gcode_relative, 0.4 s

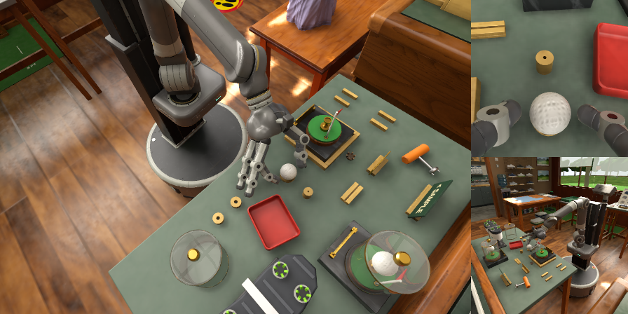R 656 -109 892, 67 -23 -70, -30 -95 3, 57, tips 0 -41 176, 30 125 157, 0 39 178, -30 124 157. Base. Camera 787 -382 1501, -37 31 -88, 74 66 -8

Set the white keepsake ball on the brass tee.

G91 G1 X0.0 Y0.0 Z0.0 A0.0 B0.0 C0.0 S23.8
M100 (thumb) 0.0 16.9 0.2
M100 (middle) 0.0 -17.6 0.1
